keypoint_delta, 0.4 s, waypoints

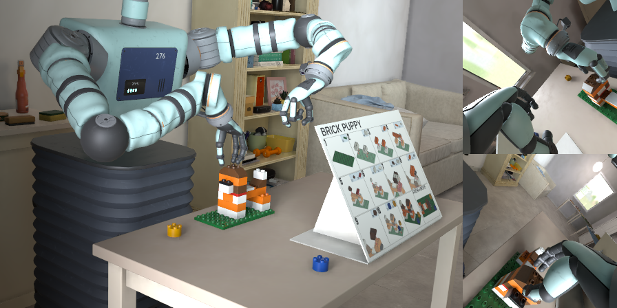R 11 323 1393, 1 100 -1, 68 0 73, 33, tips 13 13 105, 19 59 105, 4 60 105. L 159 225 1331, 0 100 0, 70 0 71, 28, tips 13 -12 91, 13 -67 92, 5 -37 62. Base. Camera 467, 1 22 98, 100 -5 0

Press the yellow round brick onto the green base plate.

R473485438453499496544500504t500483500i499523500m500522500 L499500501503500501497499494t500499500i500500500m500500500 B500499500
